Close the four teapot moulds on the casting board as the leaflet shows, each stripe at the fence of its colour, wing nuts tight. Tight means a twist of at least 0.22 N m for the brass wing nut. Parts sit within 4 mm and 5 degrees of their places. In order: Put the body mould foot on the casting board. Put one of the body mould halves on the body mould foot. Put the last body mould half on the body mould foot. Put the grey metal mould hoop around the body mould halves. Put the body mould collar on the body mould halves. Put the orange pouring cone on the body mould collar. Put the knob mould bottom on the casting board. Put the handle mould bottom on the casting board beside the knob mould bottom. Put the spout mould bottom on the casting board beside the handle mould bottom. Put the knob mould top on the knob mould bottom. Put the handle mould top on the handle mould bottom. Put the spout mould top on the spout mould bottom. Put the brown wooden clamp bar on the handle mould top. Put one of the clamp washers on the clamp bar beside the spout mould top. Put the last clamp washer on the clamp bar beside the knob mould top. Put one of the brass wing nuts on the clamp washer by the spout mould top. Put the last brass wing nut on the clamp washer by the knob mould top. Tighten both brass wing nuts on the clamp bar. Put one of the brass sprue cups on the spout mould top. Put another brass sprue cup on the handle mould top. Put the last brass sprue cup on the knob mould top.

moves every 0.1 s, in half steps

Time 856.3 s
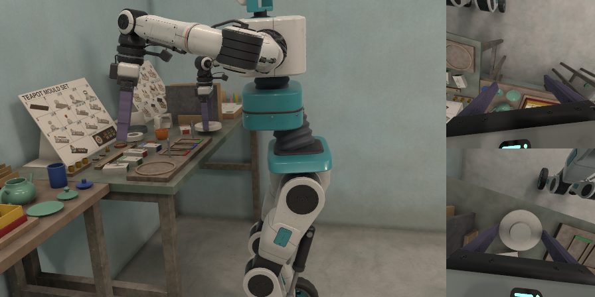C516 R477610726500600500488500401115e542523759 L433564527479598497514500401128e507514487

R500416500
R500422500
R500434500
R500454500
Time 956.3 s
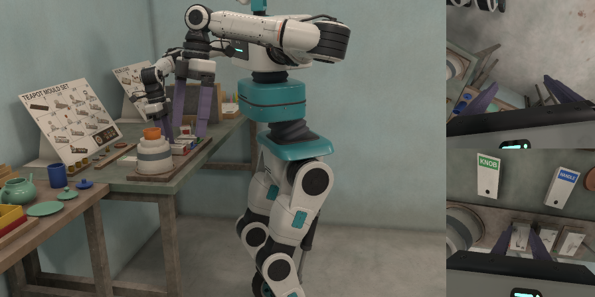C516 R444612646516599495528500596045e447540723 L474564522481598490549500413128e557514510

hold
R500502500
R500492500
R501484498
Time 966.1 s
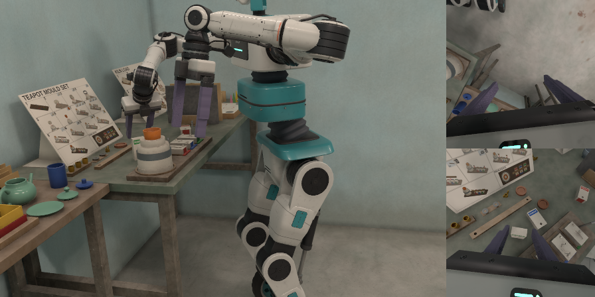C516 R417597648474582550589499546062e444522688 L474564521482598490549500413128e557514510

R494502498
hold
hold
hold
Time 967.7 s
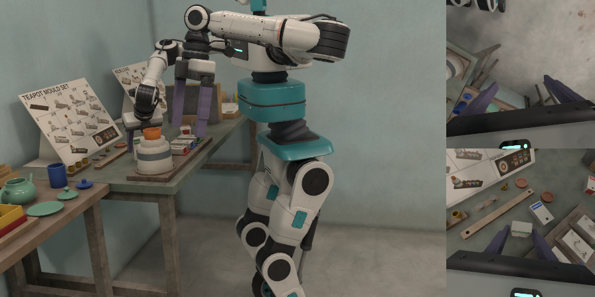C516 R416610648474582551589500545062e446528683 L474564521482598490549500413128e558514510

R500500500501500498460
R501500498500500500460
R501500498500500500460
R500500500500500500490
R500500500500500500490
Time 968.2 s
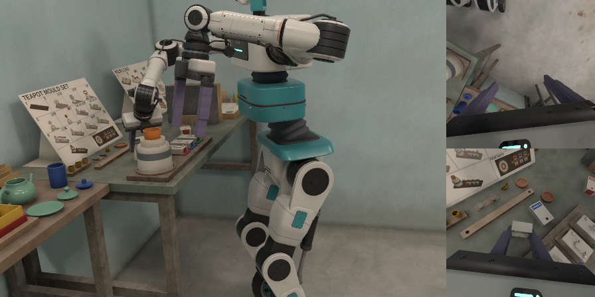C516 R416610648474582551589499545045e446528683 L474564521482598490549500413128e558514510

R500500500500500500490
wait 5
R500488500
R500472500
R500446500
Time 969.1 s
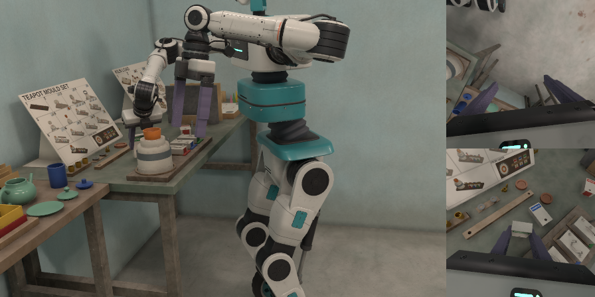C516 R417606648474582551589499545045e445527683 L474564521482598490549500413128e558514510

R501426503498498499500
R511426511488492493500
R525440520474486484500
R542466531457476471500
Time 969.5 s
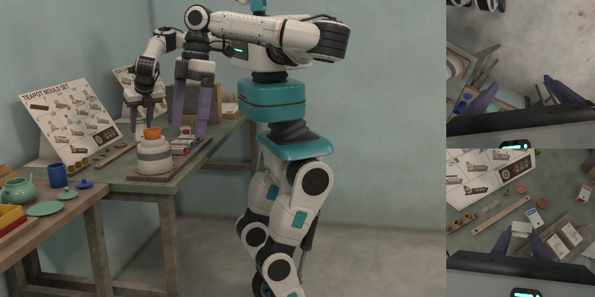C516 R420592651477590537585500553045e443517696 L474564521482598490549500413128e558514510

R560490540445466460500
R572500547442462450500
R575502550443460446500
R577504551447460442500
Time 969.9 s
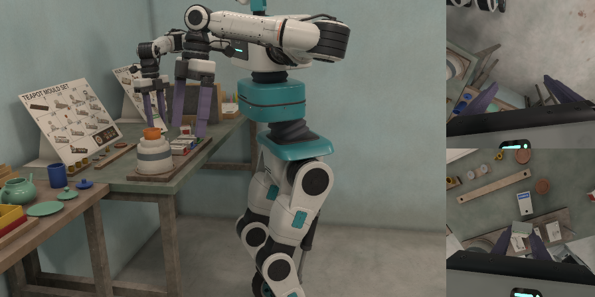C516 R435591661508599493566500575045e449521734 L474564522482598490548500413128e558514510

R579502551452460439500
R579498556456460434500
R578496559462460432500
R572502557469464435500
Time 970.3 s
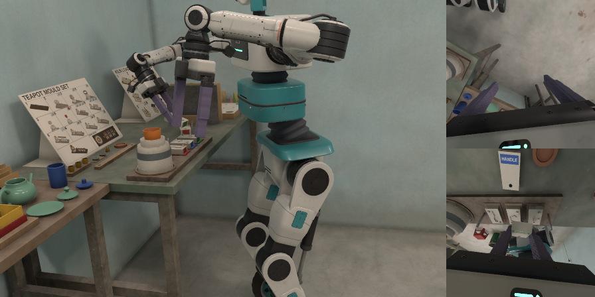C516 R452591674558577474540500591045e458531750 L474564522482598490549500413128e558514510

R565514554476468440500
R543536538486476458500
R521554519494488481500
R509550505
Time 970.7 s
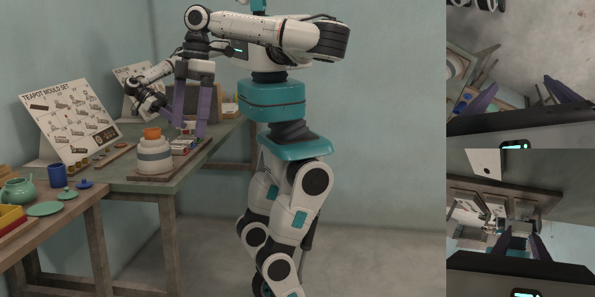C516 R460599680579557478527500596045e458540747 L474564521482598490549500413128e558514510

R502534501500500500500
R500516500
hold
hold
hold
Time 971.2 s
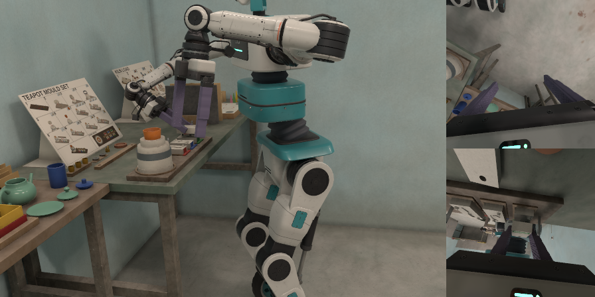C516 R460603680579557478527500596045e458542746 L474564521482598490549500413128e558514510

R496496500496498488500
R493490502492498476500
R490490503492500471500
R490490503493500474500
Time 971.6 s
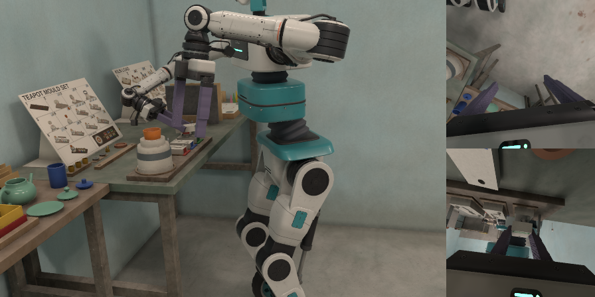C516 R459601681586544476527500596045e456545741 L474564521482598490549500413128e558514510

hold
R500496500500498496500
hold
R500500500500500500500
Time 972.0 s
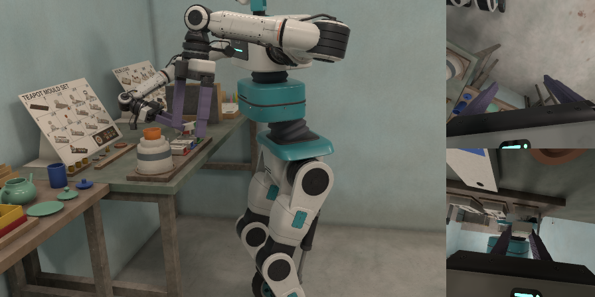C516 R458600681590538476526500597045e455547738 L474564521482598490549500413128e558514510

hold
hold
R500504500
R499510502500502500500
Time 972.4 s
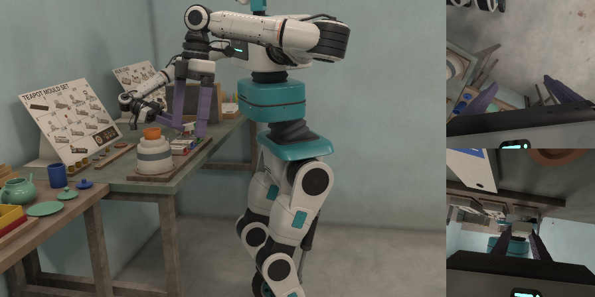C516 R458601681589538476526500597045e455547738 L474564521482598490549500413128e558514510

R499516502
R500518500
R501516498
R500512500
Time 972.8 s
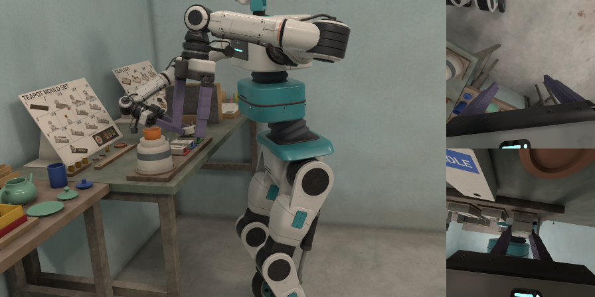C516 R458604681589537475527500596045e455549737 L474564521482598490549500413128e558514510

R500506500
hold
hold
R500506500500500500510
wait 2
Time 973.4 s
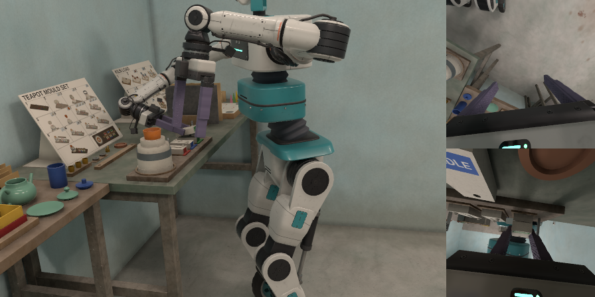C516 R458604681590537475527500596045e455549736 L474564521482598490549500413128e558514510

hold
hold
hold
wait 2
R500500500500500500507
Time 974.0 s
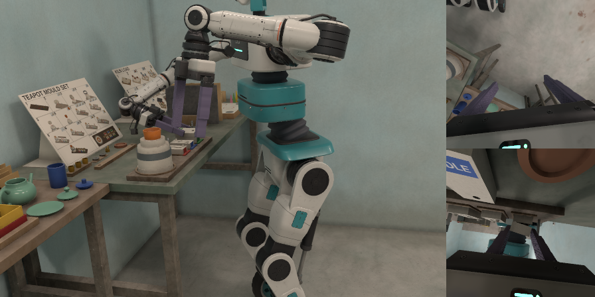C516 R458605681589537475527500596055e455549736 L474564521482598490549500413128e558514510

hold
hold
hold
hold
hold
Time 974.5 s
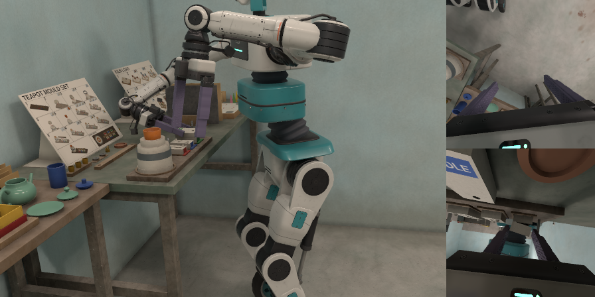C516 R458605681589537475527500596062e455549736 L474564521482598490549500413128e558514510

R500494500502500505500
R500486500505500515500e500470523
R498480499508500529500
R500478500510500540500
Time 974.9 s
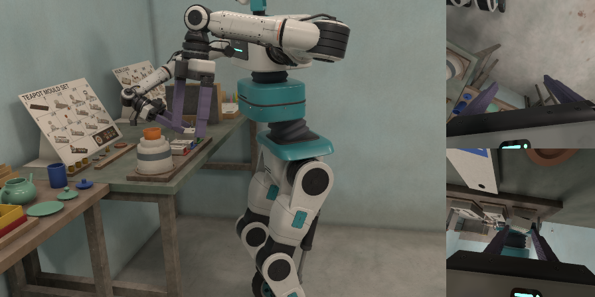C516 R458602681582552477527500596062e455543741 L474564521482598490549500413128e558514510

R500480500512500547500
R498486499514502548500
R498488499514502548500
R500492500514500548500
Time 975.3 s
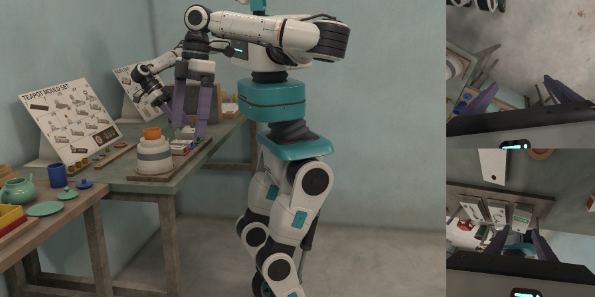C516 R458599681557580484527500596062e460533752 L474564521482598490549500413128e558514510

R500494500514500548500
R498496499512500547500
R500498500514500548500
R500500500515500546500
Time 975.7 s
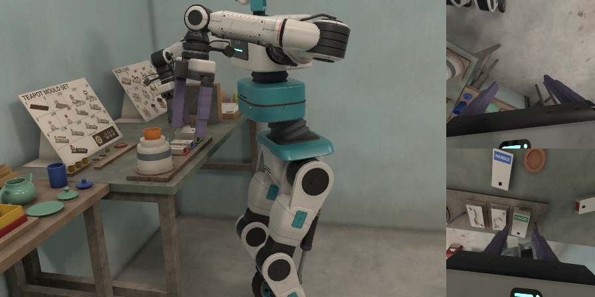C516 R458598681524597493528500596062e464528757 L474564521482598490549500413128e558514510

R500500500513500544500
R500498500512500537500
R500498500507500526500
hold
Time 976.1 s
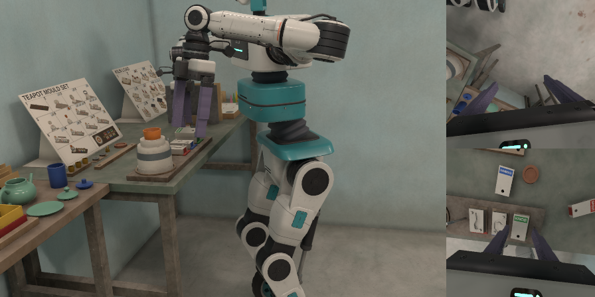C516 R458598681500600500528500596062e462526756 L474564521482598490549500413128e558514510

hold
hold
hold
R501508498
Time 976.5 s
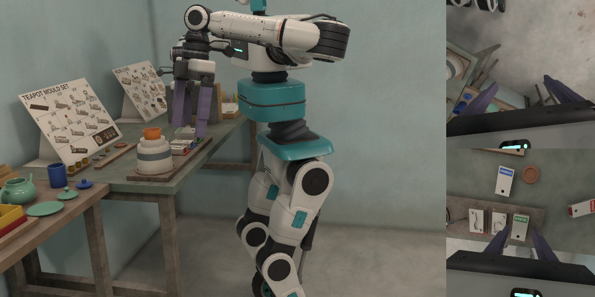C516 R458598681500600500528500596062e462526756 L474564521482598490549500413128e558514510

R501520498500502500500
R501530498
R501536498
R500532500
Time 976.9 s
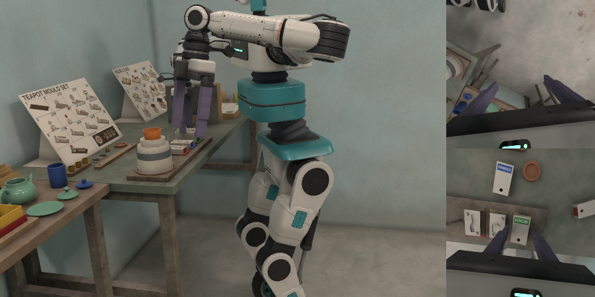C516 R458605680500600500529500596062e462529755 L474564521482598490549500413128e558514510

R500524500
R500512500
hold
hold
R500500500500500500460
